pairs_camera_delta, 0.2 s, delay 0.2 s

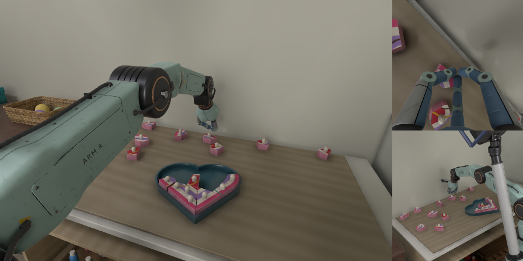R 67 -18 977, 21 55 81, 98 -12 -17, 6, tips 0 -11 147, 9 5 146, -10 6 147. Base. Camera 452, 2 -92 -40

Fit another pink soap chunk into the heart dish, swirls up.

position x=+3 y=+18 z=+10 rotation rx=+0.1 ry=+0.2 rz=-0.5 grip=-1 thumb thumb_x=+0 thumb_y=+0 thumb_z=+0 index index_x=+0 index_y=+0 index_z=+0 middle middle_x=+0 middle_y=+0 middle_z=+0 | base forward=+0 left=+0 turn_left=+0.0
